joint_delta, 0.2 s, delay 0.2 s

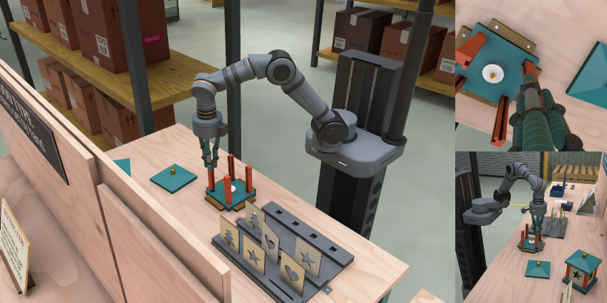R joints -23 59 32 80 -23 81 -134, 534 -182 134, -1 0 -100, 97 -26 -1, 19. Torso joints 731. Base. Camera 1196 726 914, -53 -65 -54, -76 64 -3

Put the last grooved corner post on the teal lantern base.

R498501504501502495507488 B500500500
